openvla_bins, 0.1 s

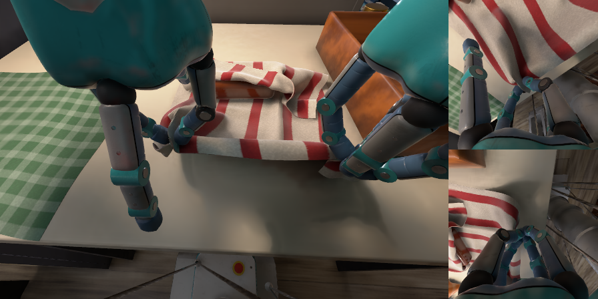R 111 9 147, 0 59 81, -75 54 -39, 0, tips 0 -3 122, 6 0 125, 0 3 126, -10 0 118. L -50 -15 166, 0 55 84, 100 3 -2, 0, tips 0 8 123, 83 0 119, 0 -6 123, -75 0 122. Base. Head 3 54. Camera 211, 0 -58 -81

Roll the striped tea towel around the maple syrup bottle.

128 120 126 129 128 128 0 128 128 128 128 128 128 128 128 128 128 128 128 128 121 126 129 128 128 0 128 128 128 128 128 128 128 128 128 128 128 128 128 128 128 128 128
